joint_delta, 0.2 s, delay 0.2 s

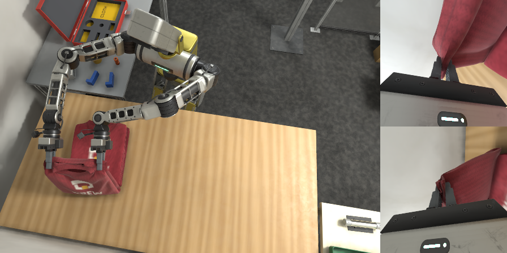R joints 106 37 -113 64 -70 13 87, 740 -209 1044, 86 39 -34, -31 -14 -94, 10. L joints 111 -12 -119 59 -126 81 12, 651 -13 1044, 85 39 -34, -31 -14 -94, 11. Torso joints 328. Base. Camera 694 425 2104, -33 -15 -93, -44 90 1

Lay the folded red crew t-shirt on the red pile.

R527515464531509505511496 L504499512517516518506496 B500500500
